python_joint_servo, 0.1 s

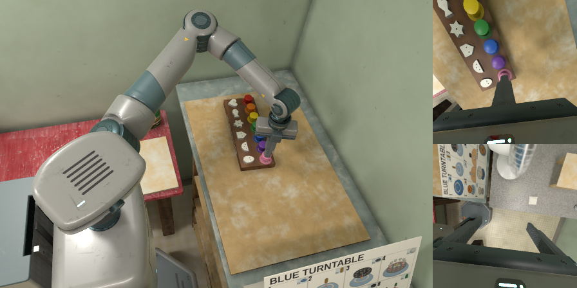R joints 14 134 11 97 138 -106 13, 344 -495 1340, 0 0 -100, 0 -100 0, 128. L joints 112 48 -118 111 -80 74 129, 565 280 939, 0 0 -100, 95 -32 0, 0. Torso joints 667. Base. Camera 167 -302 1888, 19 56 -81, 97 -24 6
right.servo_j([0.247, 2.333, 0.187, 1.697, 2.407, -1.858, 0.230])
right.gripper.move(0.128)
left.servo_j([1.957, 0.837, -2.066, 1.932, -1.396, 1.297, 2.248])
left.gripper.move(0.000)
torso.move(0.667)
base.move(0.000, 0.000, 0.000)

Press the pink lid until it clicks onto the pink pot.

right.servo_j([0.246, 2.333, 0.188, 1.696, 2.407, -1.858, 0.230])
left.servo_j([1.949, 0.836, -2.068, 1.931, -1.402, 1.291, 2.249])
